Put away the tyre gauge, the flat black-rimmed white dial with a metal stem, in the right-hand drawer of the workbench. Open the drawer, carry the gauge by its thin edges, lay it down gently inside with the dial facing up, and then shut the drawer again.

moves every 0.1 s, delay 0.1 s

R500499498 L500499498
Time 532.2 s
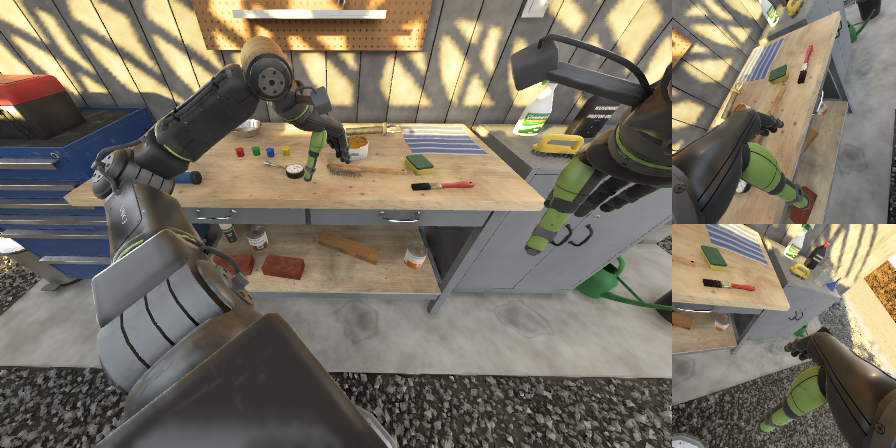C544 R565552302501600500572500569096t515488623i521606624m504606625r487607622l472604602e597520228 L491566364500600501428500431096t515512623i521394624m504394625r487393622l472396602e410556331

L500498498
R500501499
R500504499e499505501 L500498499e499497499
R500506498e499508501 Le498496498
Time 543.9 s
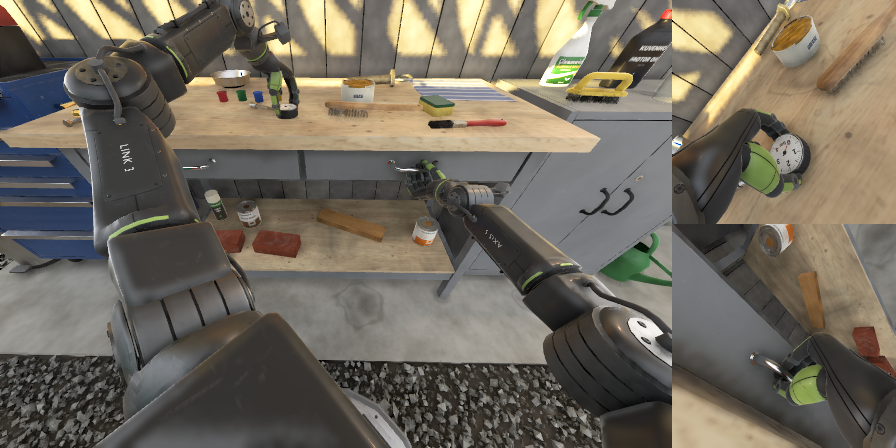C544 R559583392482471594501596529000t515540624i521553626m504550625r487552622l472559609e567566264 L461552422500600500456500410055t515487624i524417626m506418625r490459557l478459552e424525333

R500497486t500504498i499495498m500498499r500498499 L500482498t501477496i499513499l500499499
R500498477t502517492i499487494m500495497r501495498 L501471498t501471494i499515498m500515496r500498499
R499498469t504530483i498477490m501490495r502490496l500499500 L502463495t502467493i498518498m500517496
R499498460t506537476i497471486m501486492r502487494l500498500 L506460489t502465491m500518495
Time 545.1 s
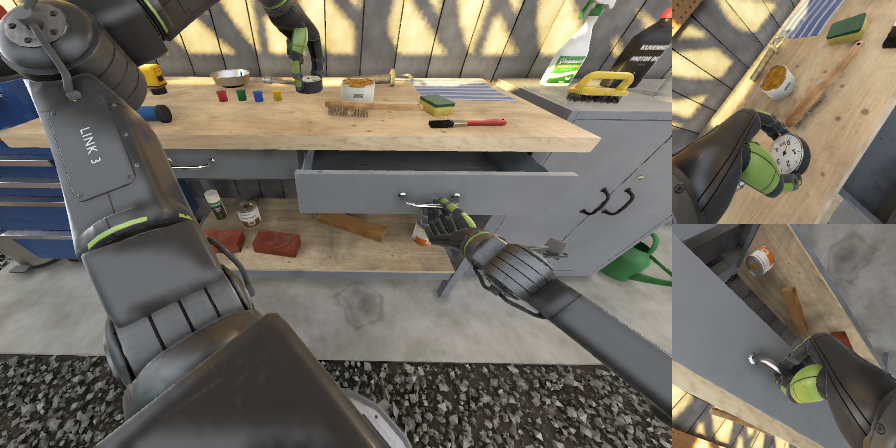C544 R557583344483472594502596529000t515545622i521554626m503548625r487555624l472556609e603579229 L484531396500600500456500410055t515487624i525418626m506418625r490457556l478458551e423512324

R501497455e514506469 L533497461t502471494
R501497463e511504474 L533498462
R501497469e509502478 L533497462
R501497475e507501482 L534497461
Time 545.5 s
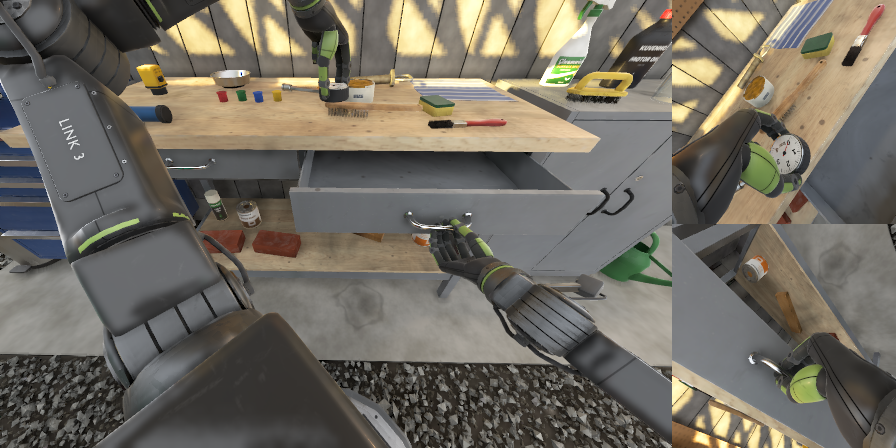C544 R557583329482472594501596529000t515545622i521554626m503548624r487555624l472556609e607581218 L500531378500600500456500410055t515487624i524417625m506418625r490457556l478458551e425506320

R501497480e505501486 L533497462
R501497487t506535477m503488493r501490496l500497499e503500492 L529498466
Re502499496 L524498472
L518498479
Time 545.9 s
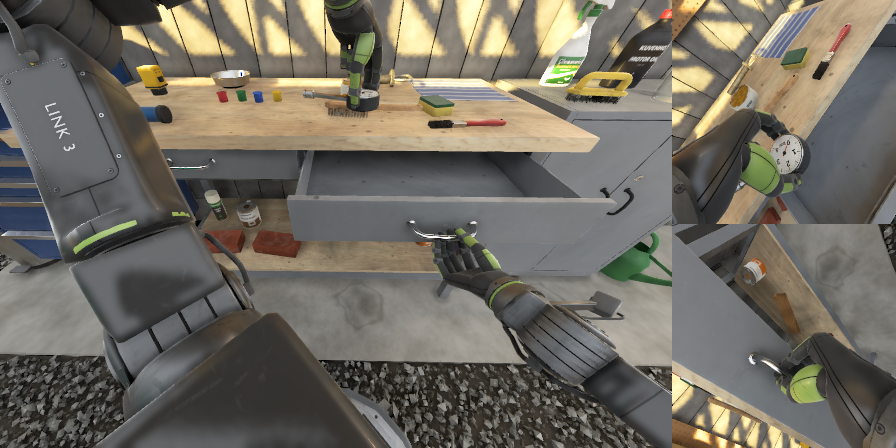C544 R557583326483472594502596529000t515545622i521553626m503548624r486555624l471556609e608582216 L512531364500600500456500410055t515487624i524417625m506418625r490457556l478458551e430500317

R501497496 L512497485
L505497491
L501498496
hold
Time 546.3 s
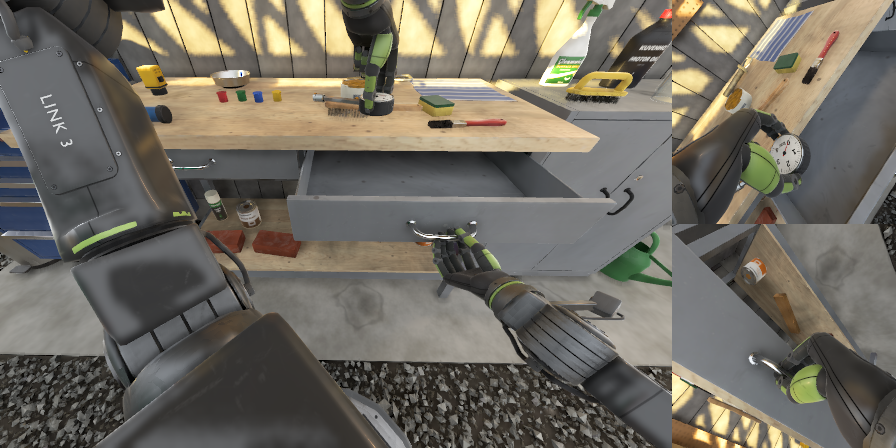C544 R557583326482472594502596529000t515545622i521553626m503548624r486555624l471556609e608582216 L515531362500600500456500410055t515487624i524417625m506418625r490457556l478458551e432498316

hold
Rt504528484i498479490m502491494r502493497l500498500 L500507498
R501497497t501510496i499492498m501497499r501497499l500499500 L500518498
Rt500499500i500501500m499501500r500501500l500501500 L500529498
R502497498t499497500i500502500m497503500r500503500l500502500 L500538498
